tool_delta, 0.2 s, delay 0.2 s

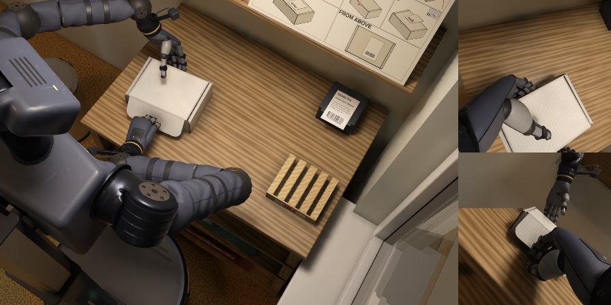R -215 1420 711, 10 91 39, 21 -41 89, 14, tips 15 32 125, 21 62 125, 4 60 125, -12 61 121, -27 65 109. L -127 1342 879, 12 67 -74, -48 -61 -63, 91, tips 15 6 124, 21 -100 125, 4 -100 125, -13 -100 122, -28 -99 105. Base. Camera 2228, 3 91 41, 100 -3 0

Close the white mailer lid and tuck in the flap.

R494520505473500501502t500500500i500500500m500504502r499501501l500500500 L500499500500500500499t500499500i500501500m500500500r500501500l500500500 B500500500
